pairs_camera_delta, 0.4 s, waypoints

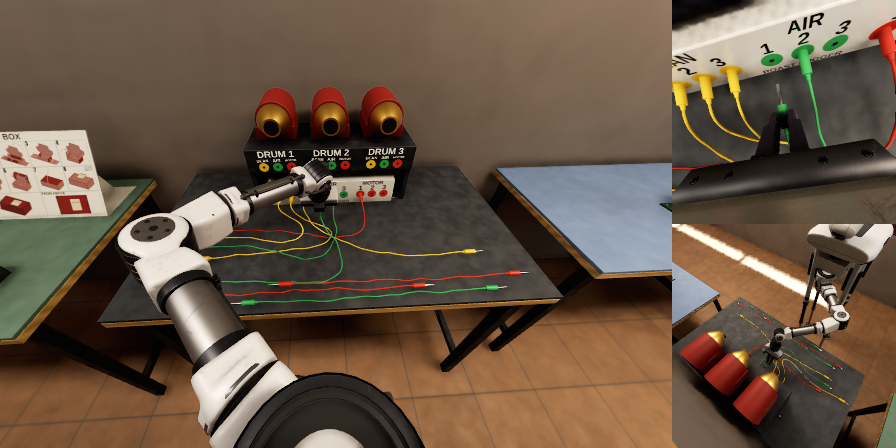R -54 -56 821, -2 30 96, 100 -4 3, 13. Base. Head -4 44. Camera 1382, 0 -72 -69

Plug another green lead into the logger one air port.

position x=+0 y=-10 z=+15 rotation rx=+0.1 ry=-0.4 rz=-0.1 grip=-13 | base forward=+0 left=+0 turn_left=+0.0
